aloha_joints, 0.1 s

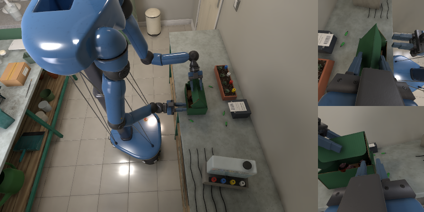R joints -42 -23 85 -115 -50 127, 420 -117 114, 100 -3 -1, -3 -100 -1, 30. L joints -9 10 92 45 -87 -83, 514 -12 173, 9 -72 -68, -99 3 -16, 50. Torso joints 801. Base. Camera 250 -732 1161, -1 52 -85, 100 -5 -4
[-0.158, 0.183, 1.601, 0.779, -1.522, -1.443, 0.53, -0.738, -0.397, 1.487, -2.006, -0.879, 2.220, 0.32, 0.801, 0.000, 0.000, 0.000]

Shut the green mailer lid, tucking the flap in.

[-0.166, 0.132, 1.632, 0.773, -1.446, -1.510, 0.51, -0.749, -0.467, 1.593, -1.902, -0.824, 2.237, 0.32, 0.800, 0.000, 0.000, 0.000]
